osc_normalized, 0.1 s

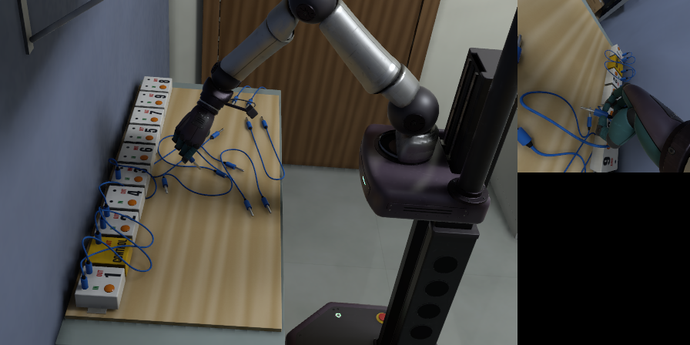R 589 -66 110, 36 -9 -93, 25 97 0, 2, tips 18 34 106, 18 57 108, 6 45 63, -10 42 56, -22 41 51. Base. Camera 439 1262 1111, -2 -79 -61, -100 -3 7

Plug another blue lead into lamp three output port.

[0.003, 0.002, 0.007, -0.003, -0.022, 0.023, 1.00, 0.000, 0.000, 0.000, 0.000, 0.000, 0.000, 0.000, 0.000, 0.000, 0.000, 0.000, 0.000, 0.000, 0.000, 0.000, 0.000, 0.000, 0.000]
